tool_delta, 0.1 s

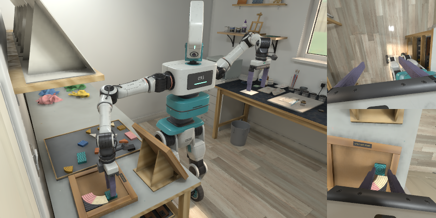R -230 739 757, 0 100 0, 51 1 -86, 44. L 567 422 1279, 0 100 0, -83 0 -56, 128. Base. Camera 804, 0 41 91, 100 -1 0

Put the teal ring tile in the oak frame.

R498494500499500500515 L500500500 B500500500
